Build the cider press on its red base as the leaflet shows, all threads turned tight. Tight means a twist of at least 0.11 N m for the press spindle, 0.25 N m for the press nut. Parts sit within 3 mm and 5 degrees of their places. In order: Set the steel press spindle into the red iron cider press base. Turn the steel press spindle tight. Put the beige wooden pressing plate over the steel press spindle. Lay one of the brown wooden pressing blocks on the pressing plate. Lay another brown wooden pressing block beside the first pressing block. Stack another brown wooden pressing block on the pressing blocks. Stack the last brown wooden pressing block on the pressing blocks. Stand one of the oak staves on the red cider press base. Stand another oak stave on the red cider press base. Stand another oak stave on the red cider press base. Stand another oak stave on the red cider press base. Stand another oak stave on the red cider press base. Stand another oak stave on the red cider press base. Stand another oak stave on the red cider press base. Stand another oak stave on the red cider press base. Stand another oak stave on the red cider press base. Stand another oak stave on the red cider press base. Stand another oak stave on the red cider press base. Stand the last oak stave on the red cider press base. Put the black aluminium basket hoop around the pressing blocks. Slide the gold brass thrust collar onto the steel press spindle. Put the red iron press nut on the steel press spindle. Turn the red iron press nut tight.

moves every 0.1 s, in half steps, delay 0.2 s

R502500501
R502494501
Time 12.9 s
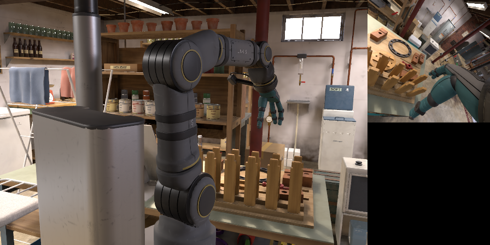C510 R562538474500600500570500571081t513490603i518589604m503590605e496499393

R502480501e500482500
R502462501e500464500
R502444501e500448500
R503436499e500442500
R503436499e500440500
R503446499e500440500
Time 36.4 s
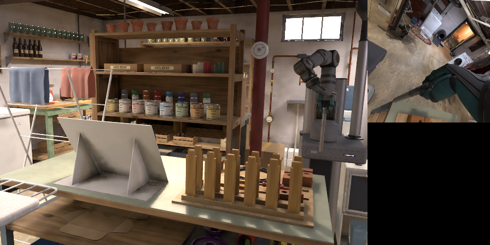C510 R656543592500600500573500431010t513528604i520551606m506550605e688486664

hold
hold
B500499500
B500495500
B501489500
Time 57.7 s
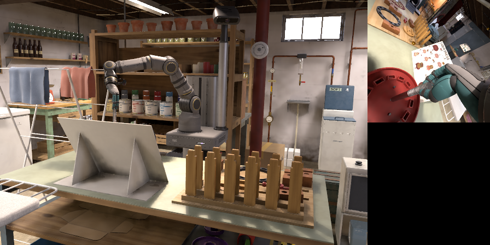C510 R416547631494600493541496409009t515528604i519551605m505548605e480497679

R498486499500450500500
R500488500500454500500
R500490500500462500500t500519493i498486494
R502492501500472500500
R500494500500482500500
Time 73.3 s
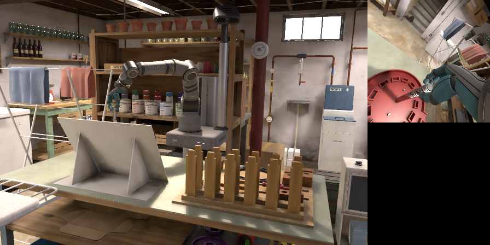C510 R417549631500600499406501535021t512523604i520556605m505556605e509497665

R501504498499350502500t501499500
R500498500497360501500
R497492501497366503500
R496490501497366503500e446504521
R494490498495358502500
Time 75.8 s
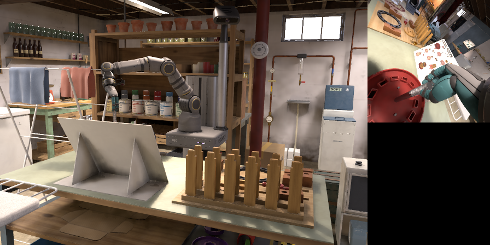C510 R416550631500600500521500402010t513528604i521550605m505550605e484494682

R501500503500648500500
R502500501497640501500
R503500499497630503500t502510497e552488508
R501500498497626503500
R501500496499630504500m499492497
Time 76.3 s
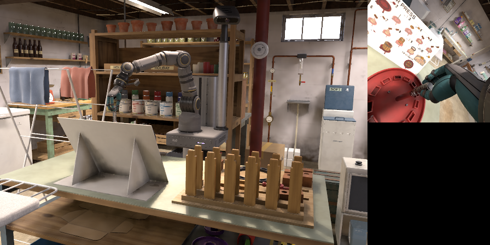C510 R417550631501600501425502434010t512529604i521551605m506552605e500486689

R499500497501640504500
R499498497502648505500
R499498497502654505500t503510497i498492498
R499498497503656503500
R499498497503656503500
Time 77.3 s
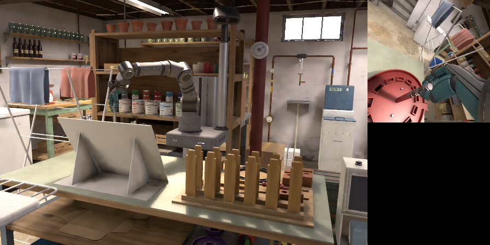C510 R417550630499600499461500592011t512527604i520551606m505551606e493511653

R500502500501480498500t501498500i500503500m500502499
R502500501501430498500t501497500i500503500m500502500
R502498501500388500500t500496500i500504500m500504500
R502498501500362500500t500498500m500504500
R504500501502348501500t500499500i500503500
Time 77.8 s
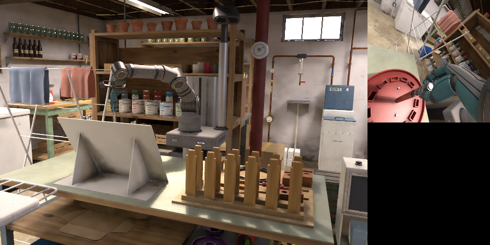C510 R416550630499600500449500586018t513523605i520554606m505554605e497508655

R502502501502344501500
R502504501502344501500
R503506499500346500500
R503504499500350500500
R502500501499358502500
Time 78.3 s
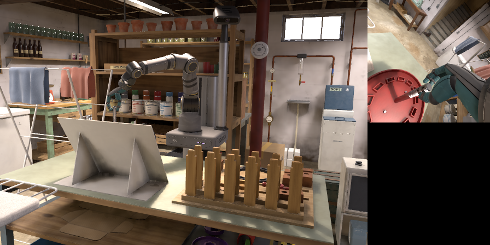C510 R417550631501600500400501503022t512522604i520557606m505557605e505489678

R499494502499366504500e462488565
R497492503497368503500
R493492502495366502500
R494492498495358502500e426522486
R493494495493352502500e406536470
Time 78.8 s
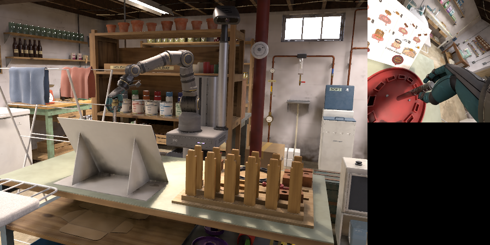C510 R417551631502600502436503423022t512522604i520557606m505557605e498487690

R493494495494346500500
R494496498494344498500
R496498499494360498500t500506500i500494500m501496500
R497500501494392498500
Ri500494500m500496500
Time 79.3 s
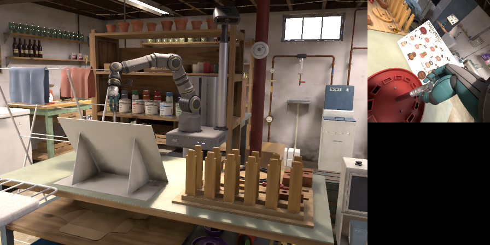C510 R417550631499600502519502402022t512522605i520557606m505557605e479496683

R501500503499482497500t500501499i499498499m499500500
R502500501501530498500t501510497i499495498m499497499
R502498501500580500500t502517494i498491497m500493497
R502498501500618500500t502522492i498489496m500491496
R502498501500642500500t503523490i498488495m500492496
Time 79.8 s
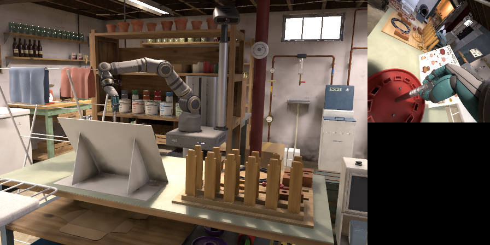C510 R416550631500600500539500408011t512528604i520551605m505551604e476498682

R502498501500648500500t503519492i498490496m500494497
R502498501499646502500
R502498501499640502500
R501498498497632503500t505517493m499492497
R501498498497624503500
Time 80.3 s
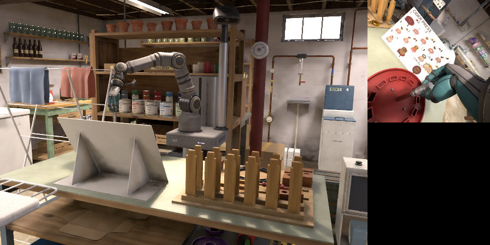C510 R417551631501600502456502410009t511530603i520551605m505552604e495487690

R499498496497622503500
R499496496499626504500
R497496497501634504500e514516431
R497496497502642505500
R496496499502650505500
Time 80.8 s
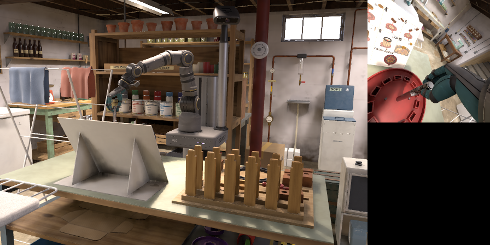C510 R417551631502600499402502481009t512530603i520552605m504552604e501487687

R496496499502654505500
R496496499503656503500
R496496499503658503500
R498498499504644501500t502511496i499494498m500497498
R498498499502612501500t501502500i500499500m500499500
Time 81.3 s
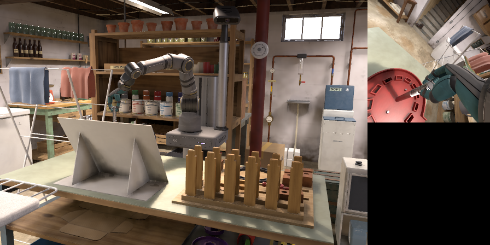C510 R417550631500600499424501565009t512529604i520551605m504550604e497499664

R500498500503574499500t501500500i500501500m500501500
Rt501499500i500502500m500501500
Rt501499500i500503500m500502500
Rt501498500i500503500m500502500
Ri500503500m500503500
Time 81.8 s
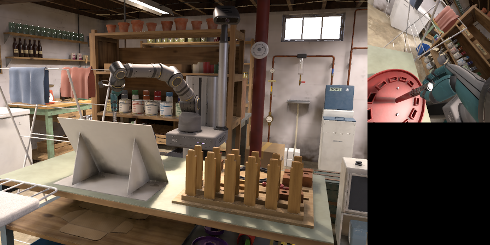C510 R417550630500600500476500597014t511526604i520553605m504553605e485512656

R500500500500502500500m500501500
Rt500498500m500501500
Rt500498500m501501500
Rt501498500i500501500
R499500502500496500500t501498500m501502500
R499500502500484500500
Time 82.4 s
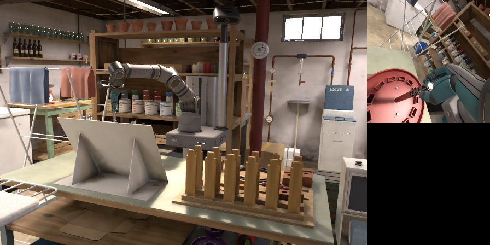C510 R417550630500600500478500598021t512523604i520556605m505556605e485513655

R500498500500460500500
R500498500500422500500
R500498500500386500500
R501498503500362500500
R503500503500350500500
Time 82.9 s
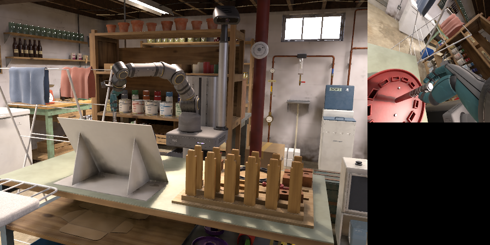C510 R416550630500600500448500586023t513522604i520557605m506557605e493504659

R504502501500344500500
R504504499500344500500
R503502499499348502500
R503500499497354501500
R500498500497364501500
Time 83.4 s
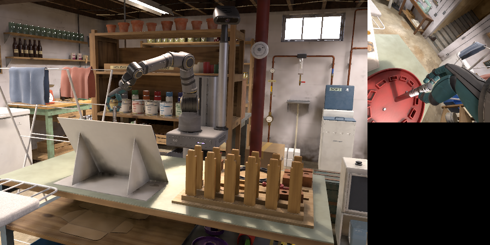C510 R417551631501600500400501502023t513522604i520557605m506557605e501488682

R497496501497372503500
R495494502497376503500
R493494502497374503500
R492494499495366502500
R493494495493358502500
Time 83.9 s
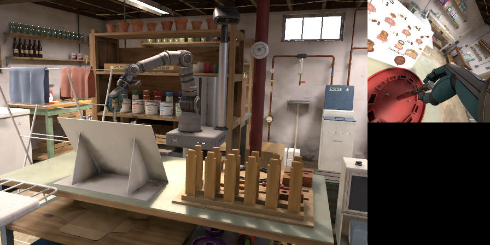C510 R417551631501600502434503425023t513522604i520557605m506557605e498487691

R495496496494350500500
R495496496494346500500
R496498499494354498500t500503500i500497500m500497500
R498498499495384496500t500504500i500496500m500496500
R499500502497424497500t500504500i500496500
